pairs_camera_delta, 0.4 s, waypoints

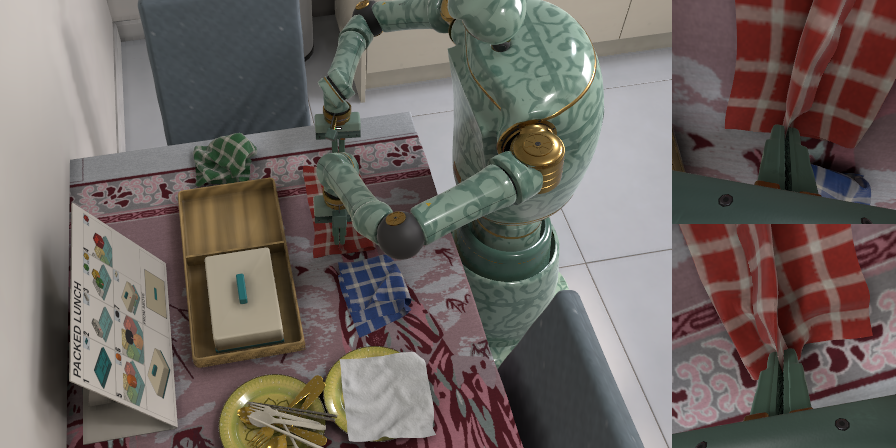R 7 -173 2152, 3 72 69, -100 6 -2, 3. L 8 33 1988, 2 72 69, 100 -6 3, 2. Base. Camera 1629, -1 -61 -79

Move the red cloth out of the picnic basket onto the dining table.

R: position x=-4 y=+2 z=+3 rotation rx=-0.1 ry=-0.1 rz=+0.1 grip=-1 | L: position x=-8 y=+5 z=+6 rotation rx=+0.0 ry=-0.2 rz=+0.2 grip=-1 | base forward=+0 left=+0 turn_left=+0.0
